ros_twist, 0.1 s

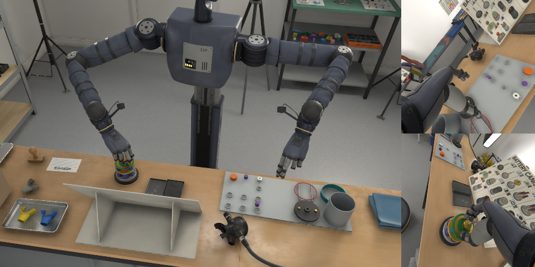R 490 -191 99, 0 0 -100, 42 91 0, 31, tips 14 24 124, 24 70 125, 6 70 125, -10 40 66, -21 39 59. L 421 427 176, 0 0 -100, -96 28 0, 90, tips 15 5 125, 24 -99 126, 6 -99 126, -10 -40 66, -21 -39 59. Base. Camera 1375 335 1112, -73 -18 -66, -26 96 3

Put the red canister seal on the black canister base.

right_twist: {linear: {x: 0.000, y: 0.000, z: 0.000}, angular: {x: 0.00, y: 0.00, z: 0.00}}
right_gripper: {position: 0.031}
right_thumb: {thumb_x: 0.000, thumb_y: 0.000, thumb_z: 0.000}
right_index: {index_x: 0.000, index_y: 0.000, index_z: 0.000}
right_middle: {middle_x: 0.000, middle_y: 0.000, middle_z: 0.000}
right_ring: {ring_x: 0.000, ring_y: 0.000, ring_z: 0.000}
right_little: {little_x: 0.000, little_y: 0.000, little_z: 0.000}
left_twist: {linear: {x: -0.059, y: 0.124, z: -0.131}, angular: {x: -0.01, y: 0.01, z: -0.71}}
left_gripper: {position: 0.096}
left_thumb: {thumb_x: 0.000, thumb_y: 0.000, thumb_z: 0.000}
left_index: {index_x: 0.001, index_y: -0.014, index_z: -0.001}
left_middle: {middle_x: 0.000, middle_y: 0.000, middle_z: 0.000}
left_ring: {ring_x: 0.000, ring_y: 0.000, ring_z: 0.000}
left_little: {little_x: 0.000, little_y: 0.000, little_z: 0.000}
cmd_vel: {linear: {x: 0.000, y: 0.000}, angular: {z: 0.00}}
